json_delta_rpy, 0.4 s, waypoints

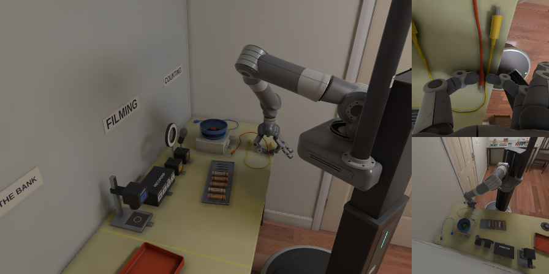R 483 -75 3, -7 4 -100, -77 -63 3, 13, tips 0 -15 157, 30 121 160, 0 21 158, -30 119 162. Base. Camera -378 960 834, 70 -52 -49, -60 -80 -1

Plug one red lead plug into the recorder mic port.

{"arm": {"position": {"x": 0.5, "y": 0.6, "z": -3.0}, "rotation": {"roll": 0.1, "pitch": 0.0, "yaw": 0.3}, "grip": 0.07, "thumb": {"thumb_x": 0.0, "thumb_y": 4.6, "thumb_z": -0.1}, "index": {"index_x": 0.0, "index_y": 4.4, "index_z": -4.3}, "middle": {"middle_x": 0.0, "middle_y": 1.6, "middle_z": 2.0}, "ring": {"ring_x": 0.0, "ring_y": 5.6, "ring_z": -5.6}}}
